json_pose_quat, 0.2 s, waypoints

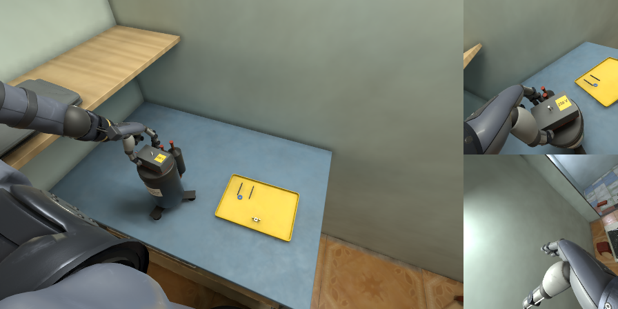R 428 -343 1634, 94 33 -6, 31 -93 -20, 96, tips 15 -12 123, 21 106 124, 4 106 125, -13 107 122, -28 104 102. L 365 491 1080, 2 -19 -98, -100 -7 -1, 61, tips 15 -9 124, 24 -85 126, 6 -85 126, -10 -40 64, -21 -39 58. Base. Head 31 50. Camera 116 40 1599, 55 33 -76, 51 -86 0
{"right": {"position": [0.428, -0.343, 1.634], "rotation": [0.184, -0.725, -0.047, -0.662], "gripper": 0.096, "thumb": [0.015, -0.012, 0.123], "index": [0.021, 0.106, 0.124], "middle": [0.004, 0.106, 0.125], "ring": [-0.013, 0.107, 0.122], "little": [-0.028, 0.104, 0.102]}, "left": {"position": [0.365, 0.491, 1.080], "rotation": [0.064, 0.727, -0.679, 0.074], "gripper": 0.061, "thumb": [0.015, -0.009, 0.124], "index": [0.024, -0.085, 0.126], "middle": [0.006, -0.085, 0.126], "ring": [-0.010, -0.040, 0.064], "little": [-0.021, -0.039, 0.058]}, "base": [0.000, 0.000, 0.000], "head": [0.539, 0.869]}

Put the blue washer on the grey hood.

{"right": {"position": [0.428, -0.342, 1.634]}, "left": {"gripper": 0.062, "thumb": [0.015, -0.008, 0.124], "ring": [-0.010, -0.041, 0.065], "little": [-0.021, -0.039, 0.059]}, "head": [0.537, 0.869]}
